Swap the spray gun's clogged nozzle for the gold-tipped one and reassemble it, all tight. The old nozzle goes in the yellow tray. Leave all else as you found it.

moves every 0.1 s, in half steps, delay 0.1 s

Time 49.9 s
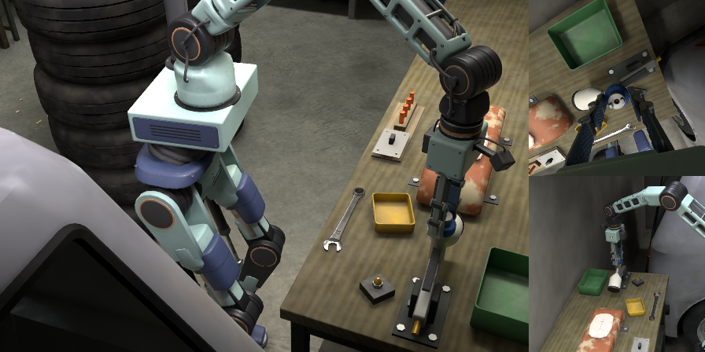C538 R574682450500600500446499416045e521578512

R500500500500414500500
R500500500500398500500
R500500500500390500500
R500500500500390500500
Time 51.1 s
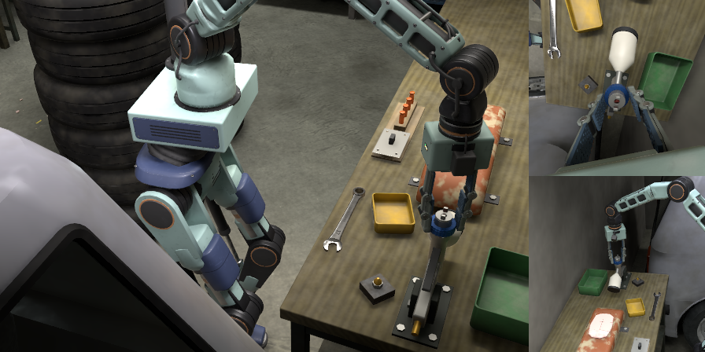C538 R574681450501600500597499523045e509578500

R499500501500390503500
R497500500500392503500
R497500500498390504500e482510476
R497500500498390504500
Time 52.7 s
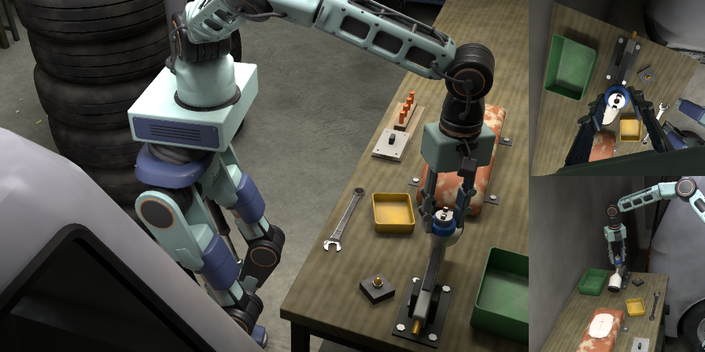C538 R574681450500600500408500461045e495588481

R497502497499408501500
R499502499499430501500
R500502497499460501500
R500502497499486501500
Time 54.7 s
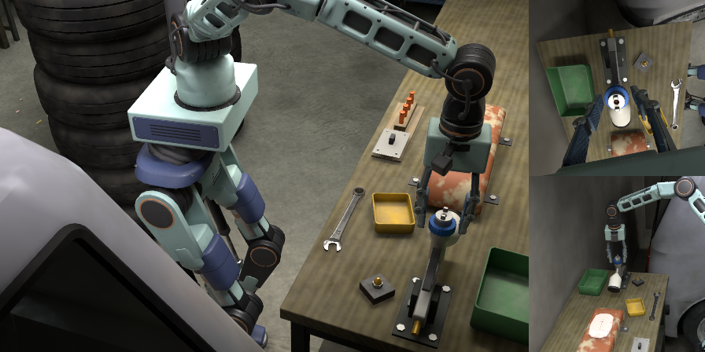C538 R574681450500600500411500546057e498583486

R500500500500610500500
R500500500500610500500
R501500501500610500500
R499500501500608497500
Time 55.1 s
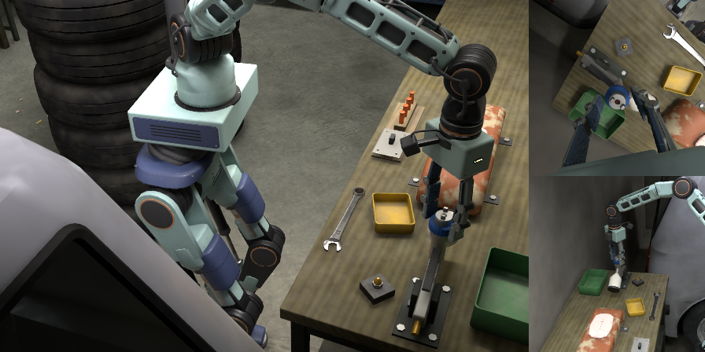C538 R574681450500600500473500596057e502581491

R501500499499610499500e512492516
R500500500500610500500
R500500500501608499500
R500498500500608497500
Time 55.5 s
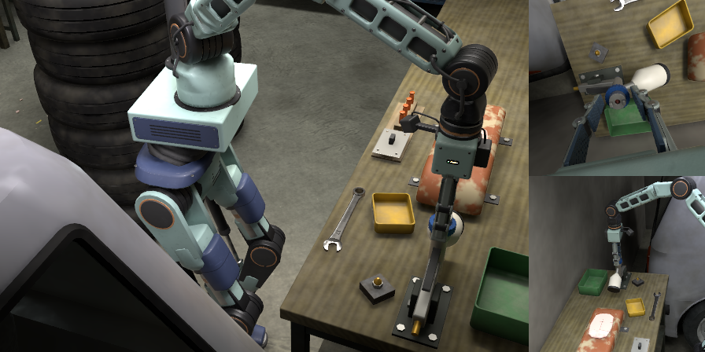C538 R574681450500600500553500585057e505579495

R500498500500608500500
R500500500500608500500
R500502500500610500500
R499500501500610500500
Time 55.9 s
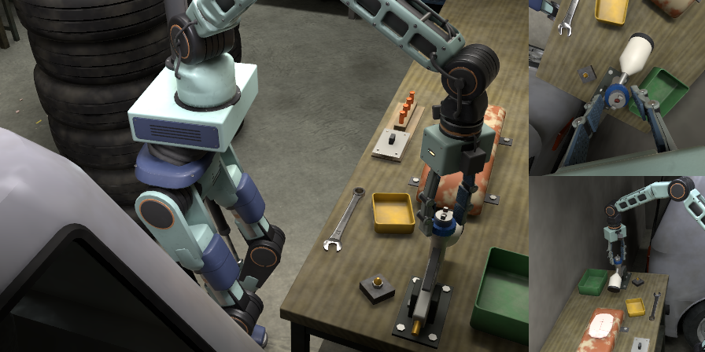C538 R574681450500600500598500518057e509578500

R500498500499608499500
R500500500499610499500e512496516
R500500500501610499500
R500502500501610499500
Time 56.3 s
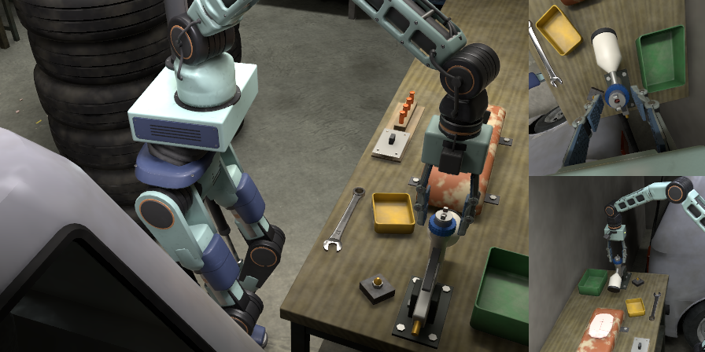C538 R574681450500600500581500441057e513577504

R501500501500610500500
R501500501500612500500
R500500500499608499500
R499500499499608499500
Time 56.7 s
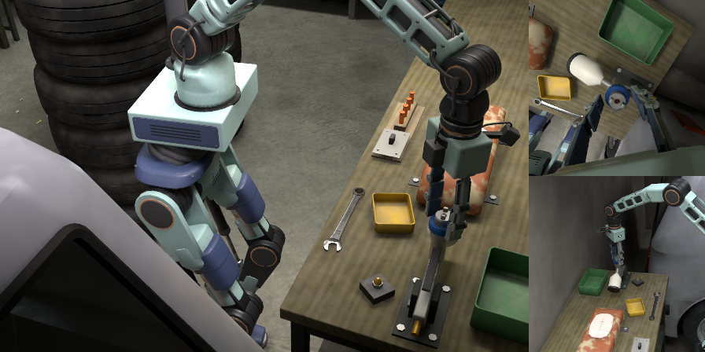C538 R574681450500600500511500401057e517577509

R500498500500606500500
R500500500500592500500
R500502500500570500500
R500500500500538500500
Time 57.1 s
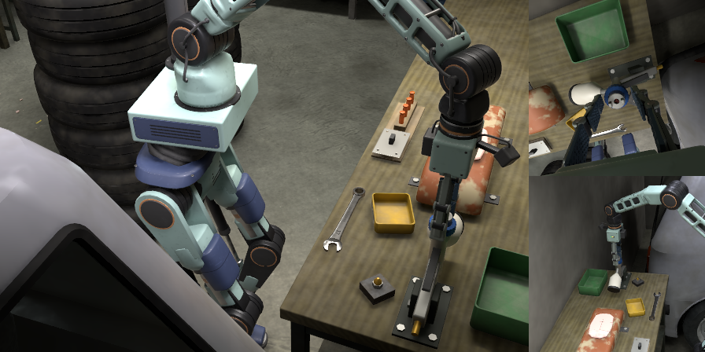C538 R574681450500600500446500416057e521578512

R500500500500514500500
hold
R500500500500500500460
R500500500500500500460
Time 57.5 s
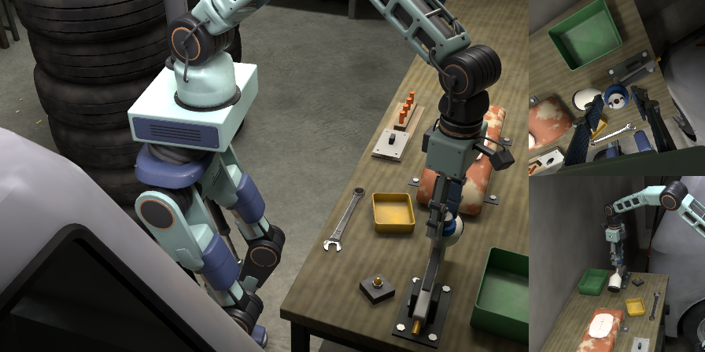C538 R574681450500600500441500419056e521578513

R500500500500500500460
R500500500500500500460
R500500500500500500490
R500500500500500500490
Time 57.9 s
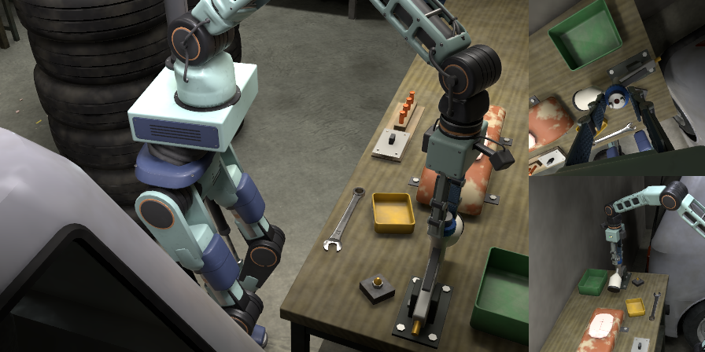C538 R574681450500600500441500420045e521578513

R500500500500494500490
R500500500500472500500e490498490
R500500500500444500500
R500500500500418500500
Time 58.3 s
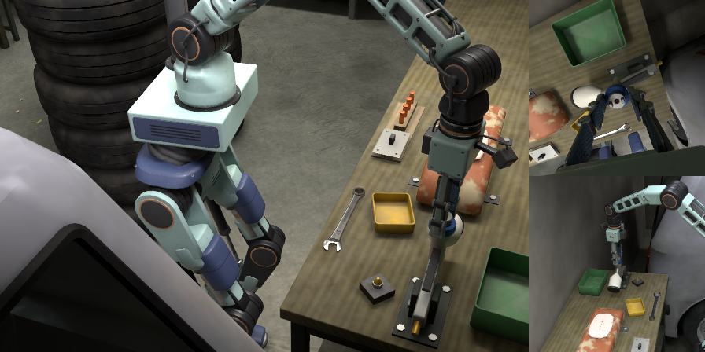C538 R574681450500600500459500409045e519578511

R500500500499400501500
R500500500499392501500
R500500500499392501500
R500500500499388501500
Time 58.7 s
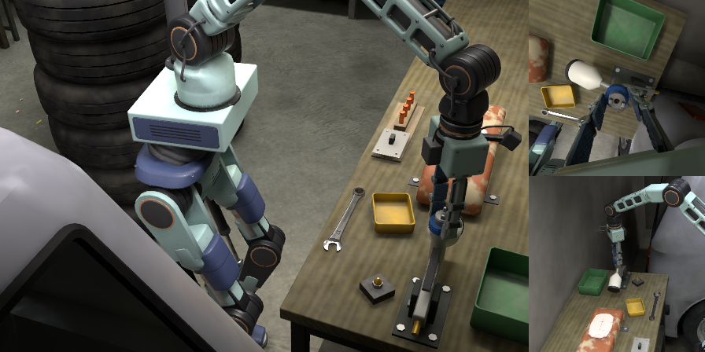C538 R574681450500600500535500406045e516577507

R500500500499390501500e478498477
R500500500499390501500
R500500500500390500500
R500500500500390500500
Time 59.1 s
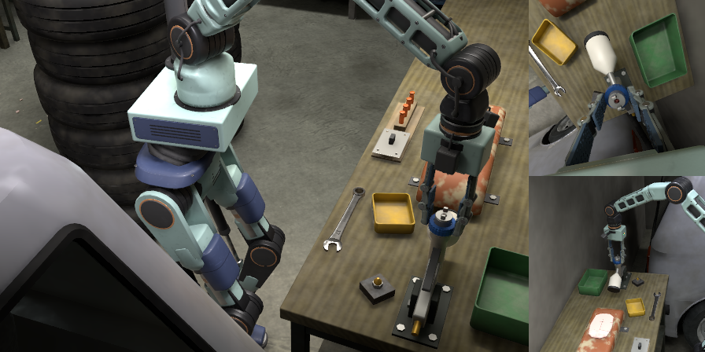C538 R574681450500600500593500463045e512577503

R500500500499390501500
R500500500499388501500
R500500500500390503500
R499500499500392503500e479508475
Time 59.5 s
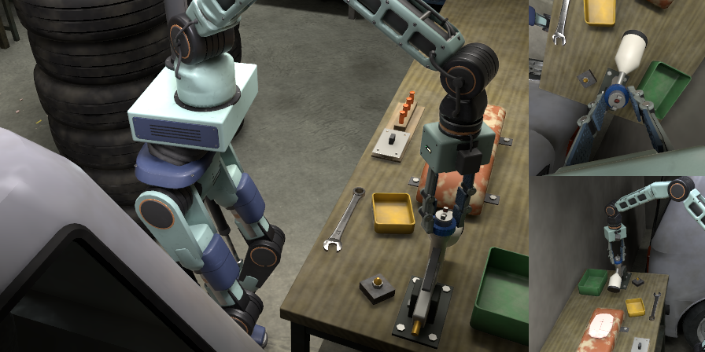C538 R574681450500600500590500543045e508577499

R499500499500390503500
R499500499500390503500
R500500500500390503500
R500500500499390501500
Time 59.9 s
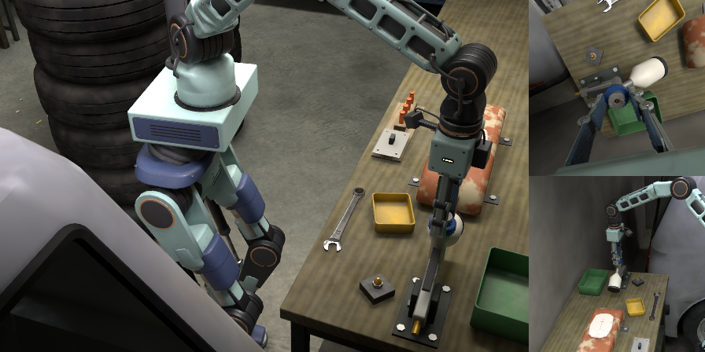C538 R574681450501600500529499596045e504579494

R500500500499390501500
R499500499497388503500
R499500499499392501500e482512478
R499500499499392501500
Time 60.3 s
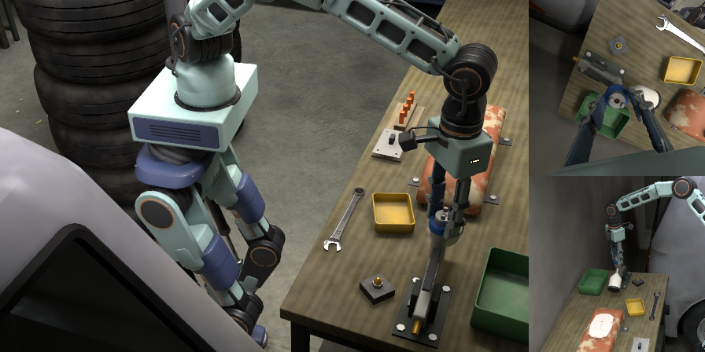C538 R574681450500600501449499586045e500582489

R499500499499392501500
R499500499499392501500
R499500499499390501500e482516478
R499500499499388501500
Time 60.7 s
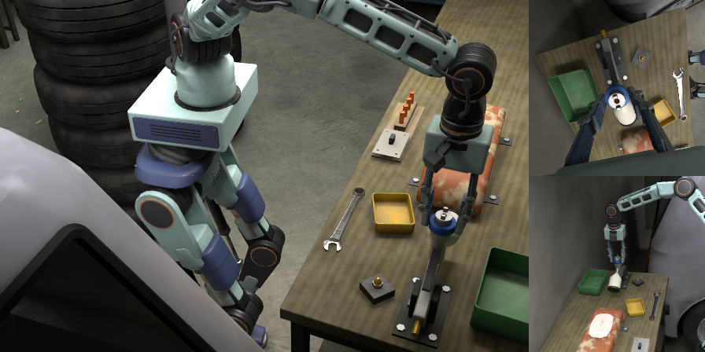C538 R574681450500600500402500521045e497585484

R499500499500392500500
R499500499500392500500
R499500499499394501500
R499500499499406501500
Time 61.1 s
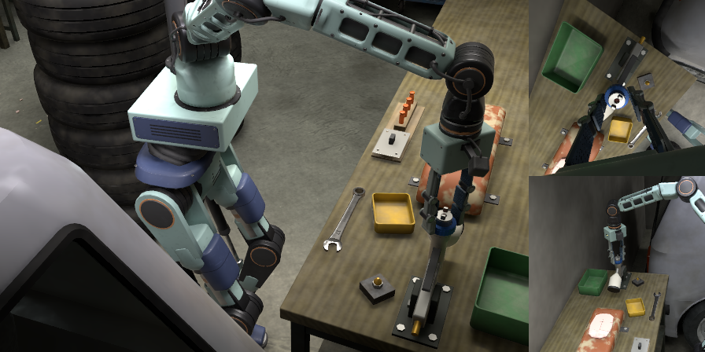C538 R574681450500600500418500443045e494588481

R499500499499430501500e492518486
R499500499499460501500
hold
hold
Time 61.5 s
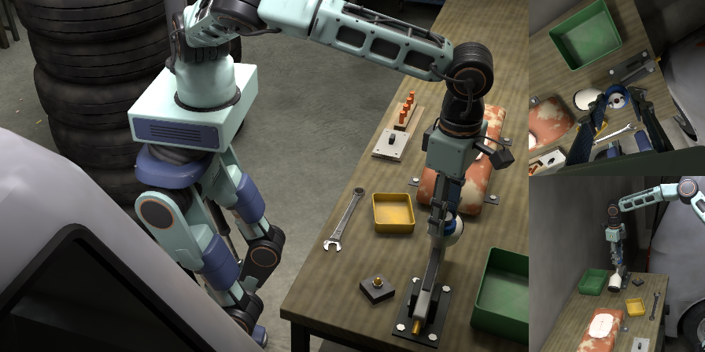C538 R574680450501600500441500419045e492591478

R499500499499500501512
hold
hold
hold
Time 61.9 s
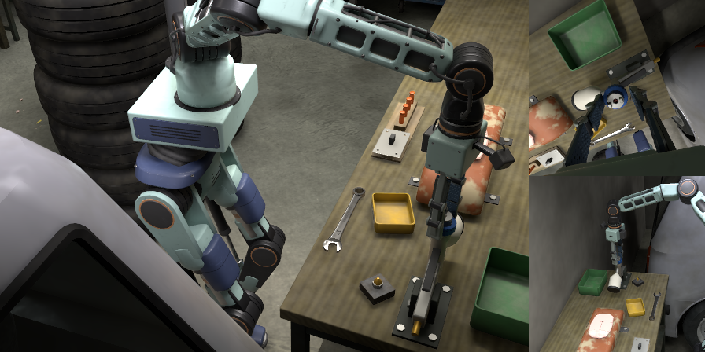C538 R574680449500600500441500419057e492591479

R503500503500506500500
R501500501500528500500
R500500500500556500500
R500500500500582500500
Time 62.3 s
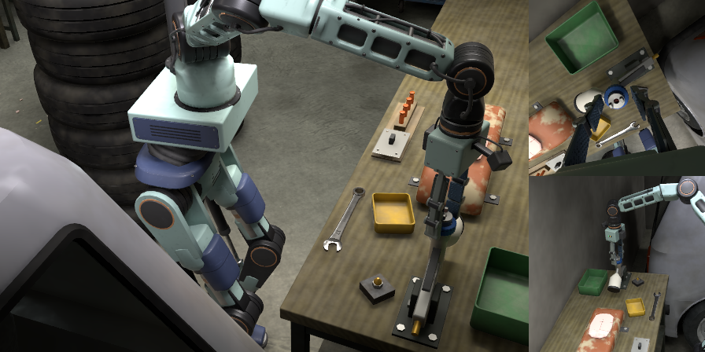C538 R574681450500600500426500433057e493590480

R501500501500602500500
R500500500500610497500
R500500500500610497500
R500500500500608500500e512486516
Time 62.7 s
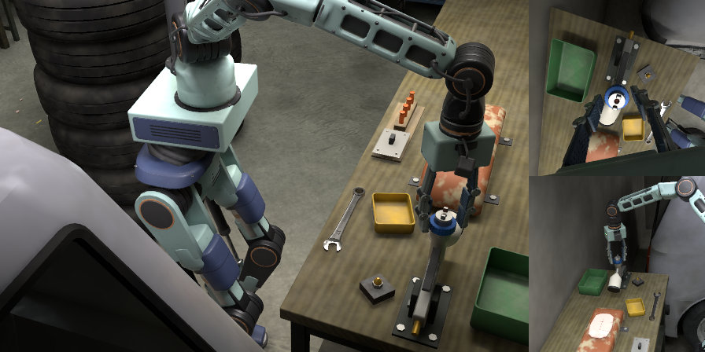C538 R574681450500600500400500507057e496585484

R501500501500608500500
R500500500500610500500
R500498500499610499500
R500500500499610499500
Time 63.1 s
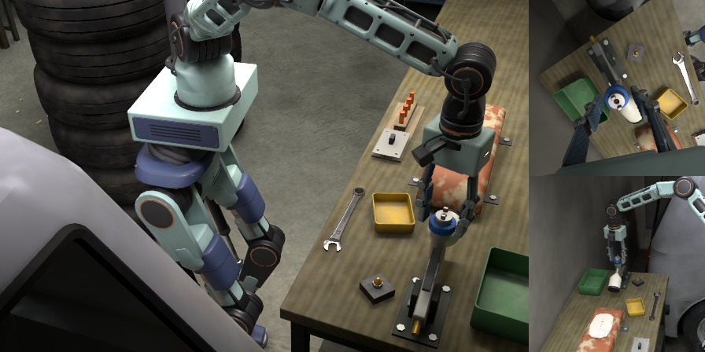C538 R574681450500600500436500577057e500582489

R500500500501610499500
R500500500501610499500e514492517
R500498500500610500500
R499500501500608500500
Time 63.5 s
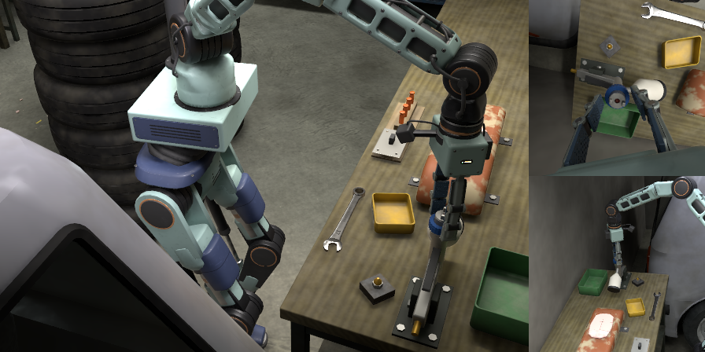C538 R574681450500600500514500599057e503580493

R500500500499610499500
R500500500499610499500
R500500500500610500500e515496516
R500500500501610499500
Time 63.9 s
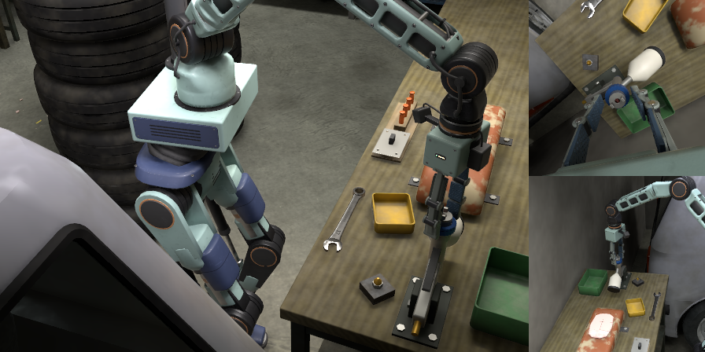C538 R574681450500600500582500557057e507578498

R500500500501610499500
R501500501500610500500
R501500501500610500500
R500500500499608499500
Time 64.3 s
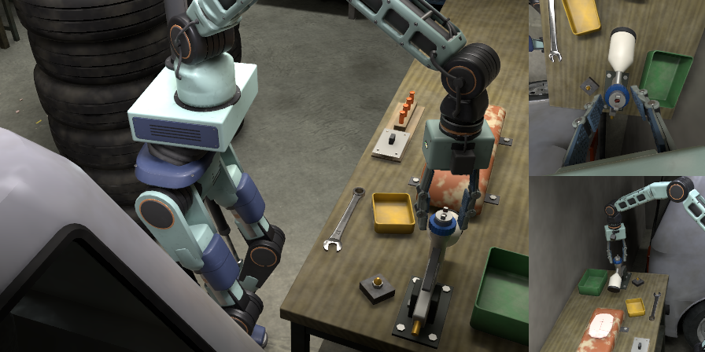C538 R574681450500600500598500478057e511577502

R499500499499610499500
R500500500500610500500
R501500501500610500500e515502516
R500500500499610499500
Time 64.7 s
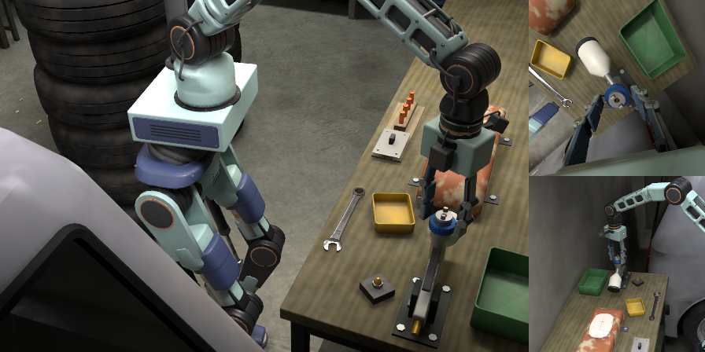C538 R574681450500600500550500413057e515577506

R499500499499610499500
R500500500501610499500
R501502501501608499500
R500500500500590500500
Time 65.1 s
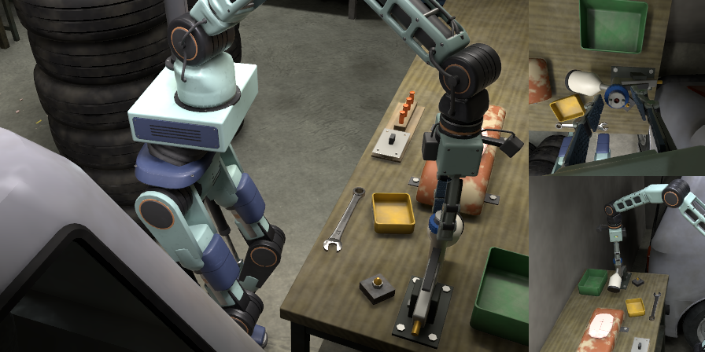C538 R574681450500600500471500404057e519578510

R500500500500570500500
R500500500500538500500
R500500500500512500500
hold
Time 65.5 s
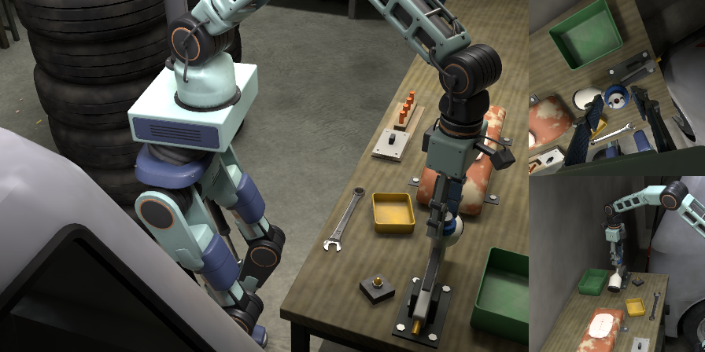C538 R574681450500600500441500420057e521578512

R500500500500500500460
R500500500500500500460
R500500500500500500460
R500500500500498500460
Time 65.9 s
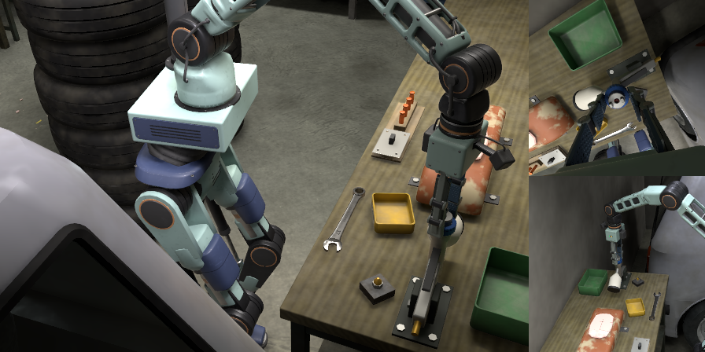C538 R574681450500600500440500420045e521578512

R500500500500498500490
R500500500500500500490
R500500500500496500490
R500500500499472501500
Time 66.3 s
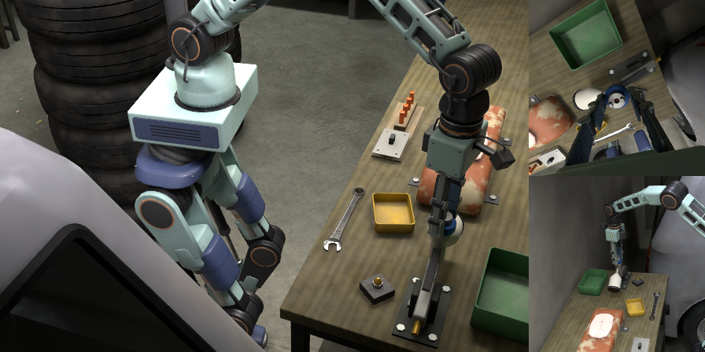C538 R574681450500600500442500419045e521578512

R500500500499444501500
R500500500499420501500
R500500500499400501500e479494478
R500500500499392501500
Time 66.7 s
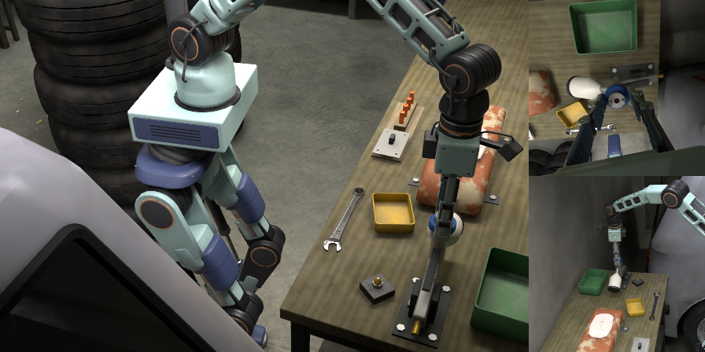C538 R574681450500600500494500400045e518577509

R500500500499388501500
R500500500499388501500
R500500500499392501500
R500500500499392501500
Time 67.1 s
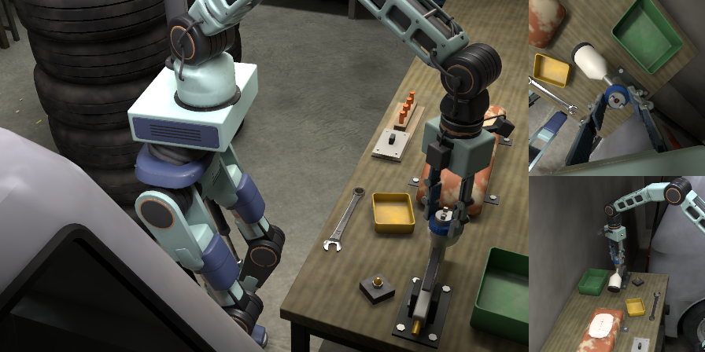C538 R574681450500600500570500428045e514577505

R500500500500390500500
R500500500500388500500
R500500500500388500500e477502475
R500500500500392500500
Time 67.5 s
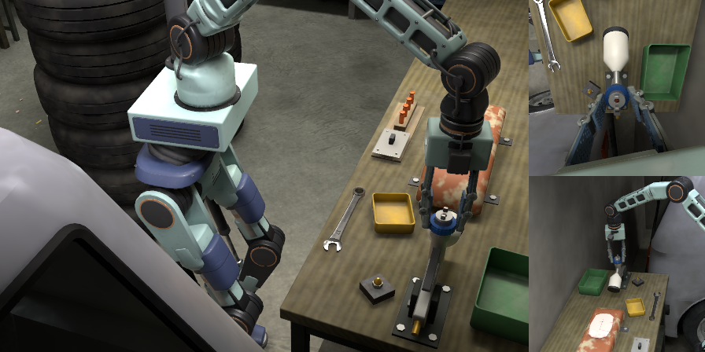C538 R574681450500600500600500504045e510577501

R500500500501392501500
R500500500500390503500
R500500500499390501500
R499500499500390503500
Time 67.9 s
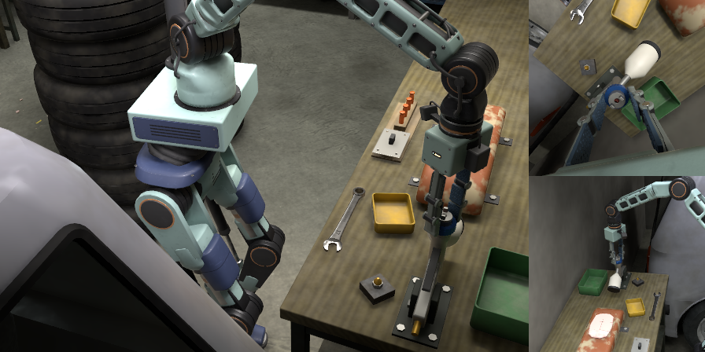C538 R574680450501600500565500576045e506578496

R499500499500392503500e481512477
R499500499499390501500
R499500499499390501500
R500500500499390501500
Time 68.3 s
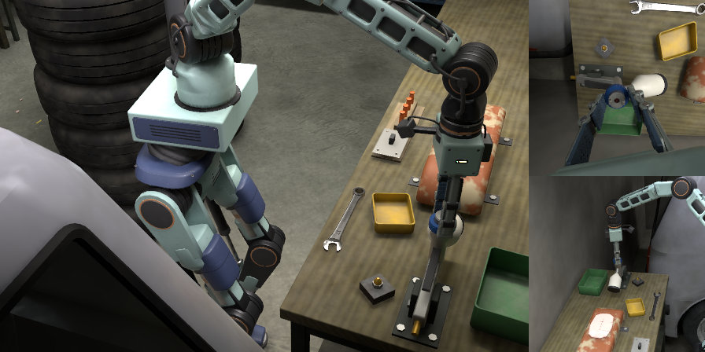C538 R574680450500600501489499599045e502581491

R500500500499390501500
R499500499499390501500e482512478
R499500501499390501500
R500500500500392500500
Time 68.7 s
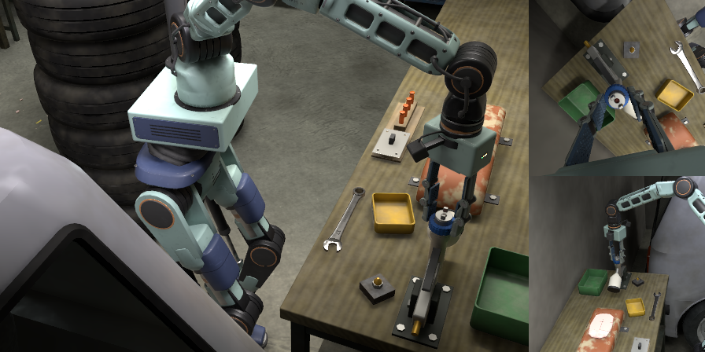C538 R574680450500600500419500559045e498583487

R500500500500392500500
R500500500501390501500e484520477
R500500500500390503500
R500498500500390500500
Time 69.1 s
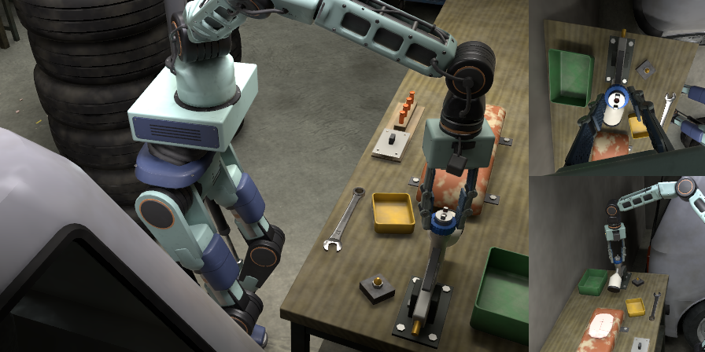C538 R574680450500600500402500480045e496587482

R500496500500394500500
R499496499500410500500
R500498500500430500500e490514487
R500498500500462500500
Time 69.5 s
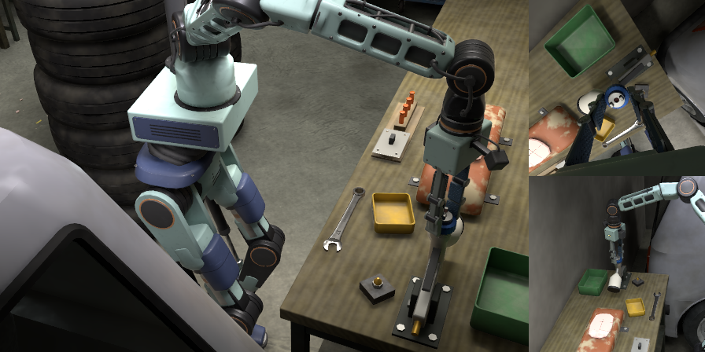C538 R574679450500600500436500423045e493590479

R500498500500486500500
hold
hold
R500484500
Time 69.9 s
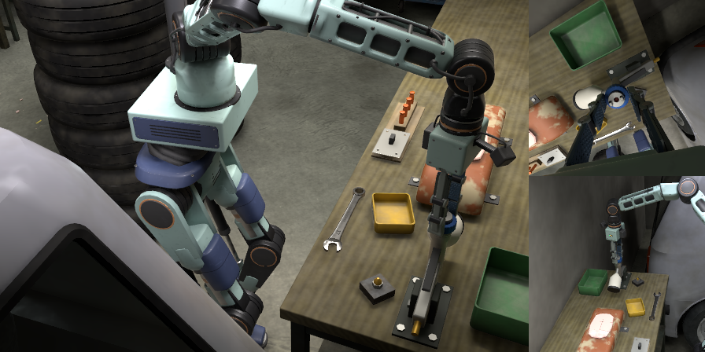C538 R574679450500600500441500419045e493590479

R500466500
R500446503500504500500
R493438504500508500500
R462450509499510501500
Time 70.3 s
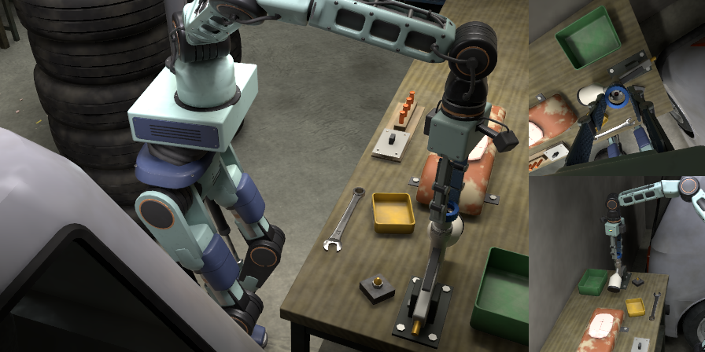C538 R573669450501600500439500421045e492586482

R426476515501510501500e433456514
R403498520501510501500e415456515
R399514522501510501500
R405528522501510501500
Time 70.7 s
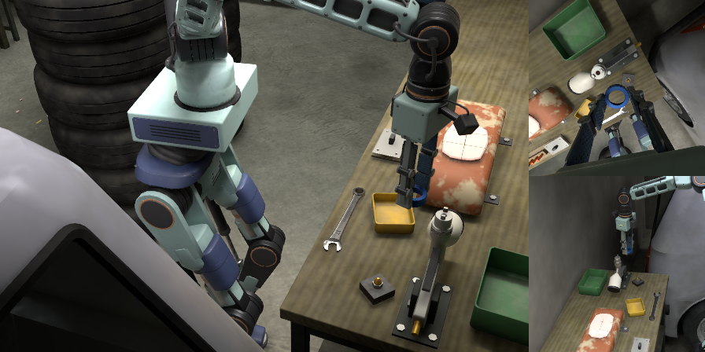C538 R555667454500600499433499426045e475576486

R409542521501510501500
R420556518503510500500
R429570515501510501500
R440582510500510500500
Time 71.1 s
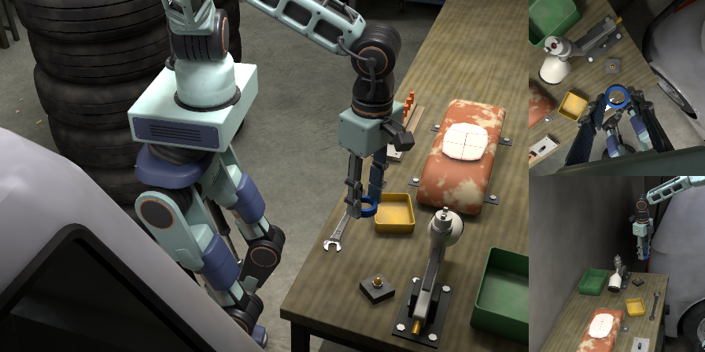C538 R537679458500600500427500431045e464571489

R450590509500510500500
R463594508500510500500e494526473
R470598506500510500500
R482598504500510500500
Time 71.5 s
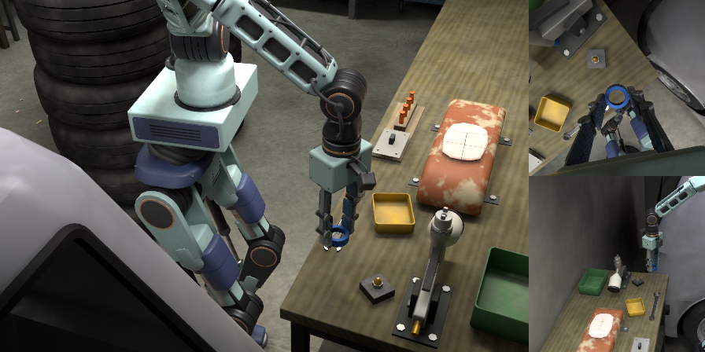C538 R528699459500600500422500437045e462576484

R489598503500508500500
R493588501500508500500
R496568498497510500500
R497546500
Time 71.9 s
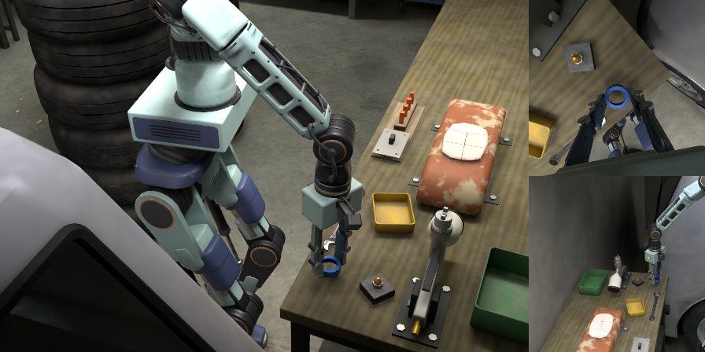C538 R526719460500600500418500443045e468585477

R500526500
R500512500
hold
hold
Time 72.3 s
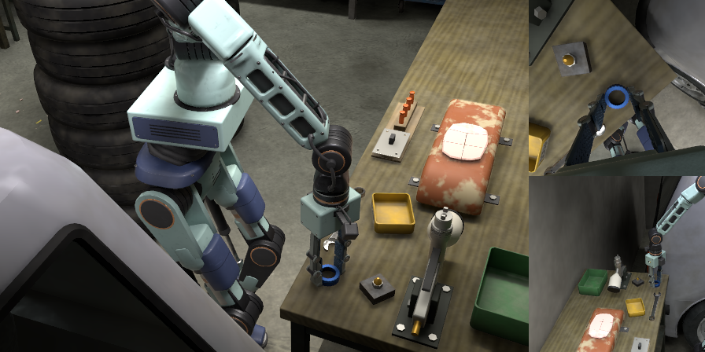C538 R526721460500600499418500443045e469586477

R500508500501500501515
hold
hold
hold
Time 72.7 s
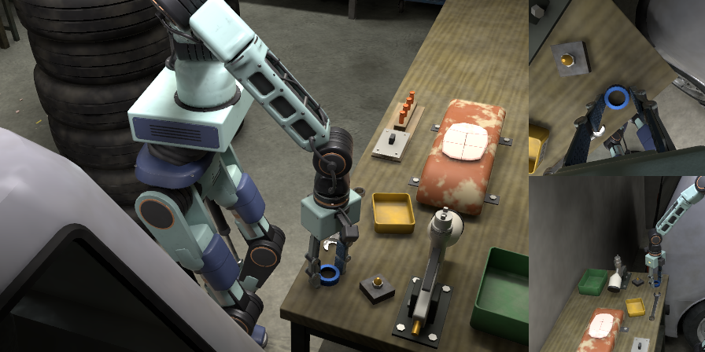C538 R526722460500600500418500443059e469587476

hold
hold
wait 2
R500486500
R501466501
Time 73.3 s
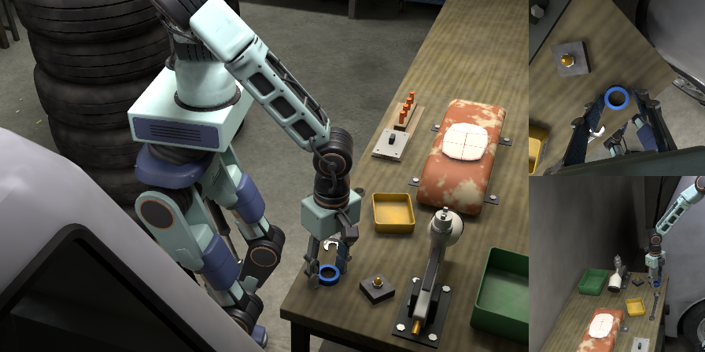C538 R526722460500600500418500443059e469586477

R503436500
R504414499500502500484e470458532
R510406499500506500500
R516404496500510500500
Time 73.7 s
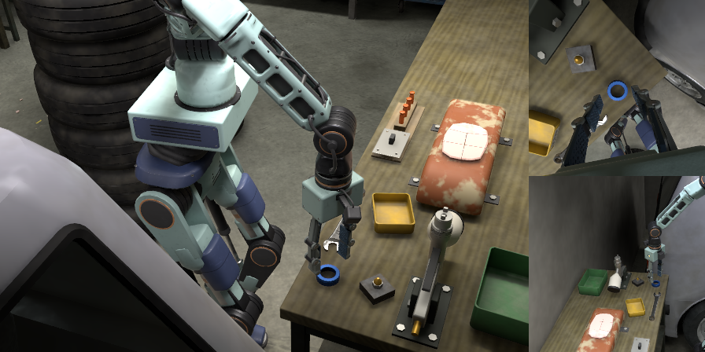C538 R527707460500600499417499444058e464577483

R527402494500512500500
R537406492501514499500
R551414490501514499500
R563422487501512501500
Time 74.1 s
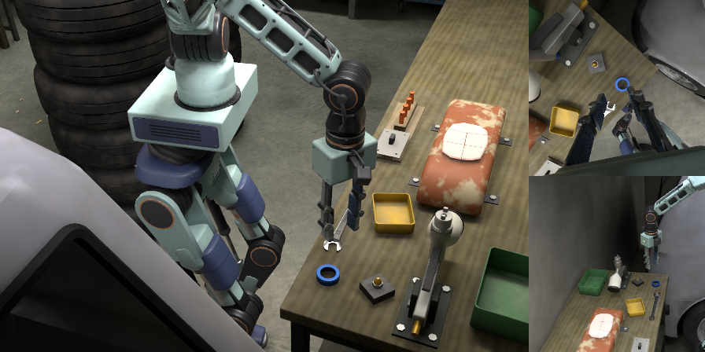C538 R533686458501600499412500452044e465570490

R574434485501512501500
R585446482500514500500
R591462479500514500500
R597474480500512500500e569538473
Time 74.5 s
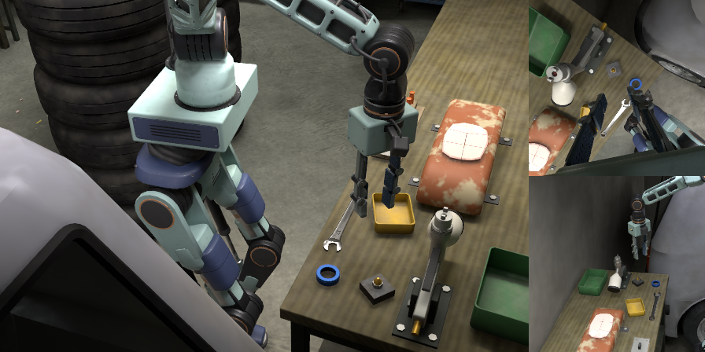C538 R550672455500600500408500461044e477573489

R595488478499512499500
R591496479499514499500
R570500483499514499500
R548500490499512499500
